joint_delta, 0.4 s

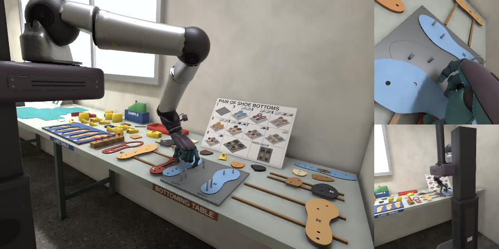R joints 44 95 49 95 60 -80 -27, 478 -125 23, -1 3 -100, 5 -100 -4, 41, tips 15 8 117, 15 86 118, 6 43 74, -10 41 66, -22 39 60. Torso joints 852. Base. Camera -170 -615 378, 77 59 -23, 62 -78 7

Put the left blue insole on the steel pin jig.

R496511493487494508502499t500502496i500498496m500500500r500499500l500500500 B500500500
